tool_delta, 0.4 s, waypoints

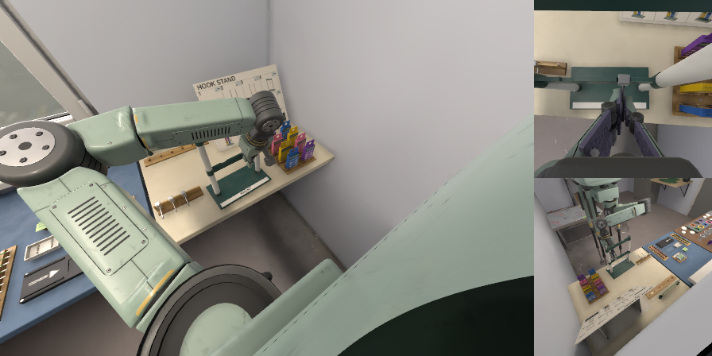R -61 443 443, -23 92 32, 80 -1 60, 3. Base. Camera 591, 0 77 63, 100 0 0

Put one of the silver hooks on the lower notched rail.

R499500503500500500497
